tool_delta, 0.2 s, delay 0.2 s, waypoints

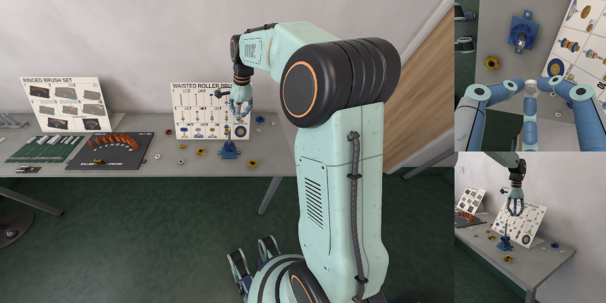R 51 403 544, 0 100 4, 22 -4 97, 20, tips 0 -17 146, 16 9 146, -16 9 146. Base. Camera 634, 0 77 64, 100 0 0

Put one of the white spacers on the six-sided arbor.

R524480502504498502486t500506497i493496497m507496497
